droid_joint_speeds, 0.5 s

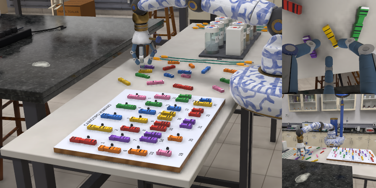R joints 12 74 -22 34 21 74 -71, 678 -207 893, 0 -1 -100, 69 72 -1, 41, tips 0 -28 146, 25 14 146, -25 14 146. Torso joints 578. Base. Camera -128 1631 1506, 38 -85 -35, -92 -39 -5

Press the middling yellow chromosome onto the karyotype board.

[-0.01, 0.05, 0.01, 0.05, 0.00, -0.09, 0.02, 0.73, 0.000, 0.004, 0.000, -0.004, -0.003, 0.001, 0.004, -0.002, 0.000, 0.000, 0.000, 0.000, 0.000]
